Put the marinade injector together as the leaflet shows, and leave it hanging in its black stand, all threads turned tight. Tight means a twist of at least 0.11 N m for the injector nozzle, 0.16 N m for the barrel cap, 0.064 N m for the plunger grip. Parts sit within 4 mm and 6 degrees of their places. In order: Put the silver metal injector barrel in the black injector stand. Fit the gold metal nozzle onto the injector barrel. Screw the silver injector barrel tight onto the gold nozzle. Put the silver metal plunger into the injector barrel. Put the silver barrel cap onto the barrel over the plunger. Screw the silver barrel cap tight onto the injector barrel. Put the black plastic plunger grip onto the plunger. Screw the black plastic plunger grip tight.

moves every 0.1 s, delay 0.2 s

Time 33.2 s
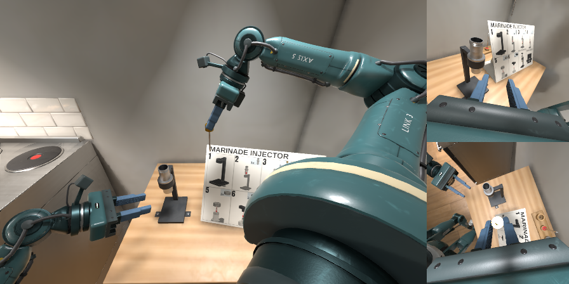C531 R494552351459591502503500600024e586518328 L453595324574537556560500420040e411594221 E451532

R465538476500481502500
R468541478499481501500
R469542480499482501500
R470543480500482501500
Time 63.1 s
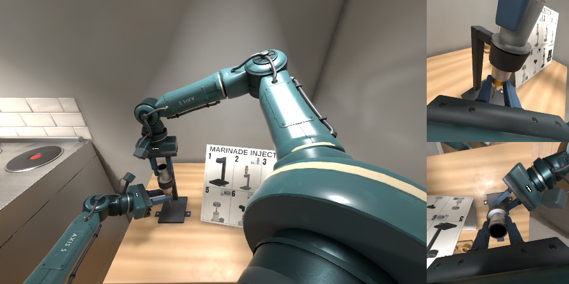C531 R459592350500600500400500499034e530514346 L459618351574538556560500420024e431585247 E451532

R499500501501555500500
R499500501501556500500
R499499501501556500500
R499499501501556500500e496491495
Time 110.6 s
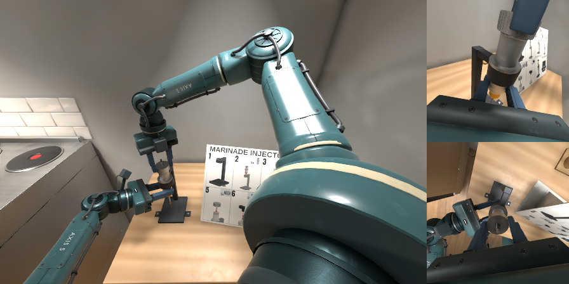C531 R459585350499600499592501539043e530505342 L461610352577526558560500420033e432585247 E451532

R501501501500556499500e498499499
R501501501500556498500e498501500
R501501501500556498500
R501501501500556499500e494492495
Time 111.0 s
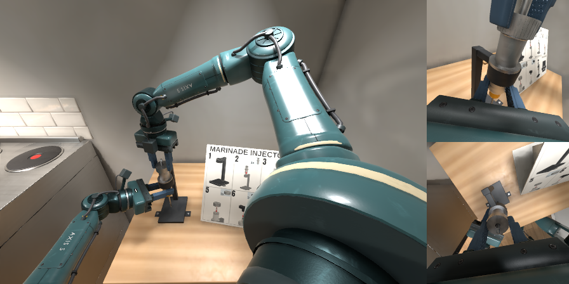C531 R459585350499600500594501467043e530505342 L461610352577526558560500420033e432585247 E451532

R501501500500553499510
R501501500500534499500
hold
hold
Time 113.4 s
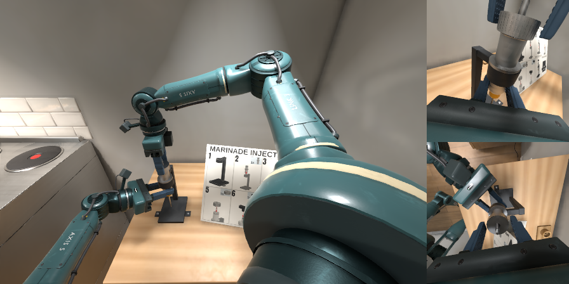C531 R459585350500600500478500597053e533515347 L461610352577526558560500420033e432585247 E451532

R499500500499448500500
R500501500499448500500e499499500
R500500500500447501500
R499500500500447501500
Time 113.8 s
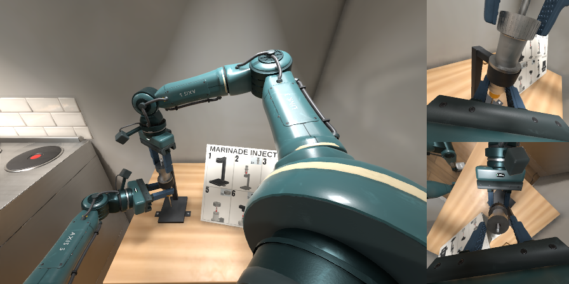C531 R459585350500600500410500544053e532514347 L461610352577526558560500420033e432585247 E451532

R500501500499451500500
R500500501500470500500e499499499
R500500500500489500500
hold
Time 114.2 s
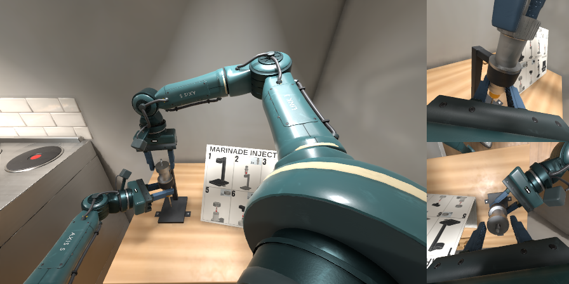C531 R459585350500600500404500474053e533515347 L461610352577526558560500420033e432585247 E451532

R499500500500500500460
R500500500500500500460
R500500500500500500460
R500500500500500500460
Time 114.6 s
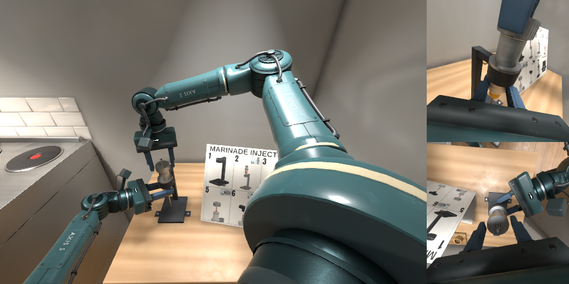C531 R459585350500600500405500469046e533514347 L461610352577526558560500420033e432585247 E451532

R500500500500504500490
R500500500500522500490
R500501500500542500490
R500501500500551499500
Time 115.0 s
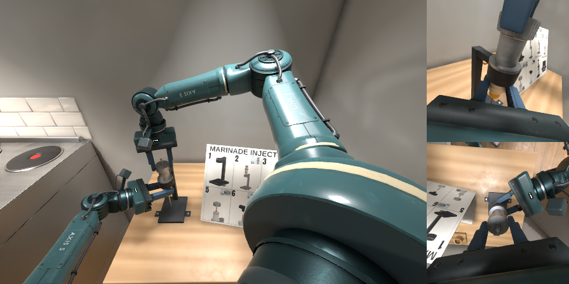C531 R459585350500600500404500472043e533514347 L461610352577526558560500420033e432585247 E451532

R500501500500552499500e498494497
R500501500501552499500
R500501500501553499500
R500501500500553499500
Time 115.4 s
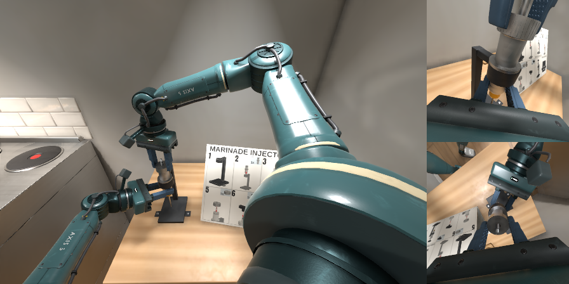C531 R459585350500600500408500539043e532511345 L461610352577526558560500420033e432585247 E451532

R500501500500553499500e497493497
R501501500500553499500
R501501500500553499500
R500501500500552499500e498495497
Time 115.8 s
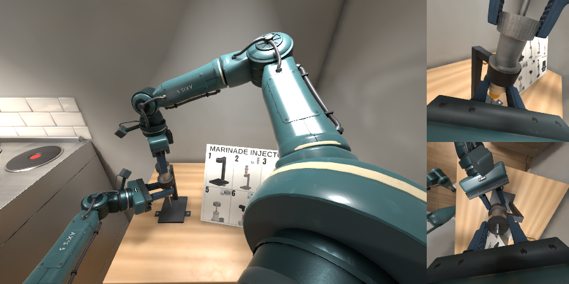C531 R459586350500600500472500596043e530507343 L461610352577526558560500420033e432585247 E451532

R500501500500552499500e499499499
R501500500500553499500e500499499
R501500500501553499500e500501500
R500500500501553499500e500500500
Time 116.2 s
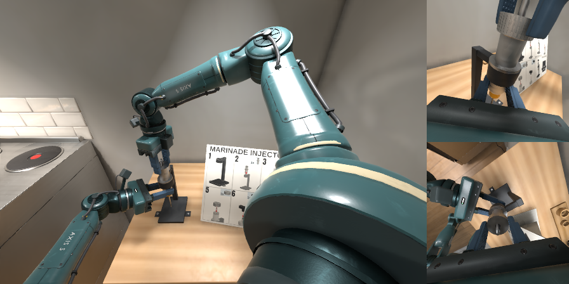C531 R459585350500600499547501588043e529505342 L461610352577526558560500420033e432585247 E451532

R500501500501553499500e500501501
R500501500501553499500
R501501500500552499500e499500500
R501500500500552499500e499500500
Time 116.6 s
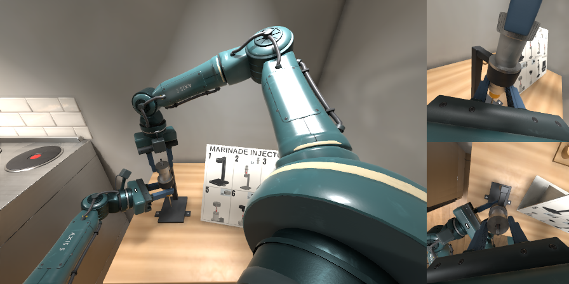C531 R459586350499600500596501528043e529505342 L461610352577526558560500420033e432585247 E451532

R501500500500553499500e498500500
R500500500500553498500e497499499
R500500500500553498500e496499499
R500500500500553498500e498500500
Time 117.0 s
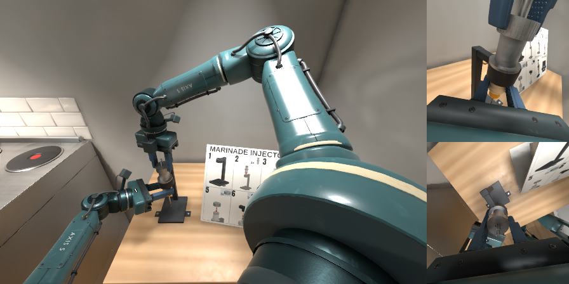C531 R459586350499600500588501452043e530505342 L461610352577526558560500420033e432585247 E451532

R500500500500549499510
R500500500499531500500
R500500500499511500500
hold
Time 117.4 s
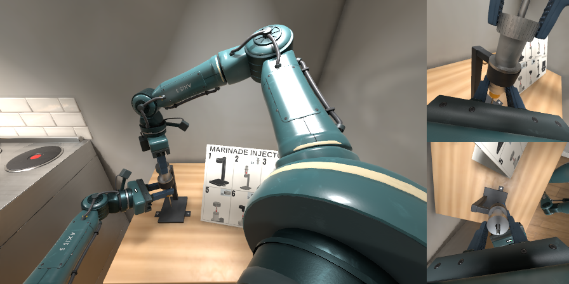C531 R459586350500600500534501406050e529503341 L461610352577526558560500420033e432585247 E451532

hold
hold
R500500500500478500500
R500500500500456500500e504511506
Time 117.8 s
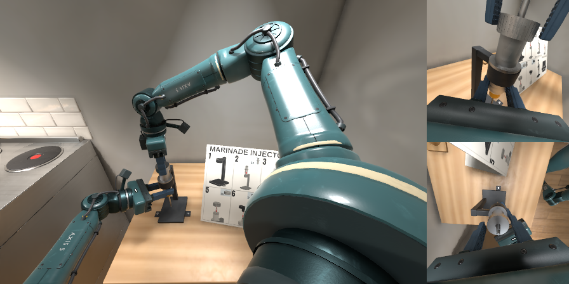C531 R459586350500600500530500405053e529503341 L461610352577526558560500420033e432585247 E451532

R500500500500448500500
R500500501500448500500
R499500500499447500500e504510506
R500500500499448500500
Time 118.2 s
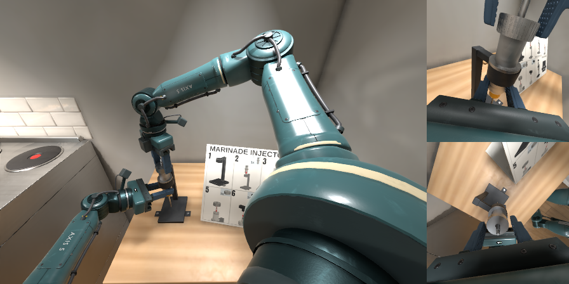C531 R459585350500600500585500447053e530507343 L461610352577526558560500420033e432585247 E451532

R500501500500448500500
R500500500500447501500e503509504
R500500500499447501500
R500500501499447500500e503510504
